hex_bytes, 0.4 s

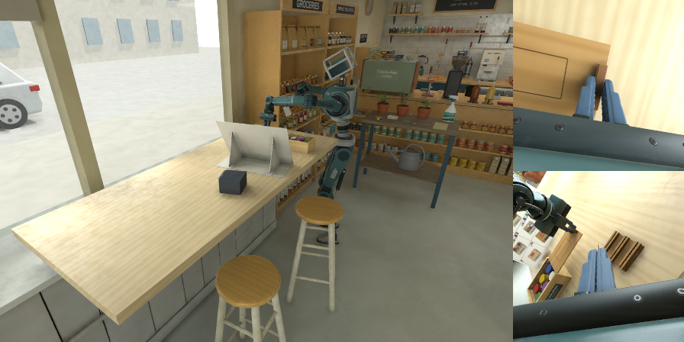R 225 517 2240, -71 47 -53, -33 44 84, 0. L 57 633 1979, -18 94 -30, -86 0 52, 11. Base. Camera 1739, -1 43 90, 100 1 0

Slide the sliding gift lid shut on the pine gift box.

800800800800800800FFF7D27C47F57EE81083CFEF800800800
